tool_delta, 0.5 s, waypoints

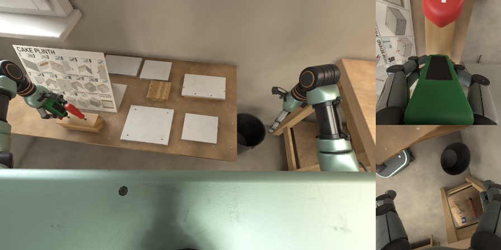R 384 588 328, 1 100 4, 51 -4 86, 126, tips 0 -90 136, 12 89 137, -12 89 137. L -578 608 356, 1 100 1, -12 1 -99, 35, tips 0 26 145, 12 -26 146, -12 -26 146. Base. Camera 745, 0 91 42, 100 0 0

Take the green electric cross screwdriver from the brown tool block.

R501500500t500500500i500500500m500500500 L500500488500500500485t500457475i500533486m500535484 B500500500
